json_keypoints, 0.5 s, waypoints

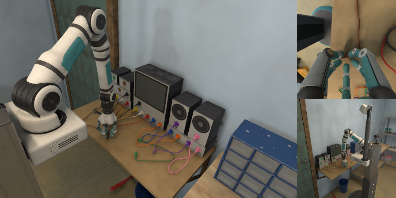R 389 97 31, -12 -7 -99, 75 -66 -4, 28, tips 0 -22 147, 21 -7 146, 13 18 146, -13 18 146, -21 -7 146. Base. Camera -96 -623 853, 63 55 -55, 69 -72 7
{"arm": {"points": [403.1, 105.7, 150.0, 370.6, 112.7, 32.2, 406.8, 80.7, 30.2], "thumb": [0.0, -22.2, 146.7], "index": [20.8, -6.6, 146.3], "middle": [13.0, 17.9, 146.2], "ring": [-13.2, 17.8, 146.1], "little": [-21.2, -6.8, 146.2]}, "base": [0.0, 0.0, 0.000]}

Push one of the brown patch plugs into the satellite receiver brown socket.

{"arm": {"points": [401.8, 106.3, 133.4, 369.2, 113.6, 15.6, 405.7, 81.3, 13.6], "thumb": [0.0, -22.5, 146.8], "index": [21.1, -6.7, 146.5], "middle": [13.2, 18.2, 146.3], "ring": [-13.5, 18.0, 146.2], "little": [-21.5, -6.8, 146.3]}, "base": [0.1, 0.1, 0.000]}
